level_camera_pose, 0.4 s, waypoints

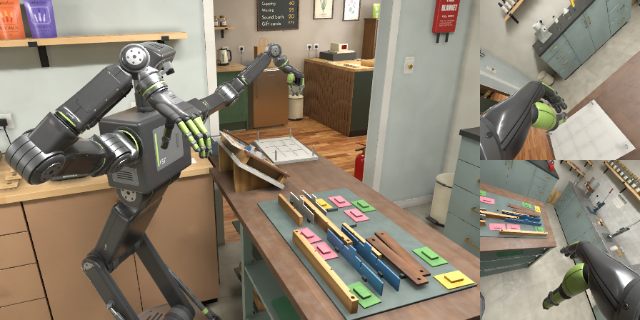R -136 290 837, 0 100 1, 91 0 -41, 96, tips 15 -12 123, 21 106 124, 4 106 125, -13 107 122, -28 104 102. L 253 358 1785, -1 100 -1, -99 -1 -15, 4, tips 15 -37 124, 24 -56 125, 6 -56 125, -10 -40 66, -22 -39 60. Base. Camera 687, -1 36 93, 100 3 0
R466572459500600501591500459096t500500500i500500500m500500500r500500500l500500500 L563589696499600499401499485004t500500500i500500500m500500500r500500500l500500500 B500500500

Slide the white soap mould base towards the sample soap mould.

L559622712499600499403499477004t500501500i500499500
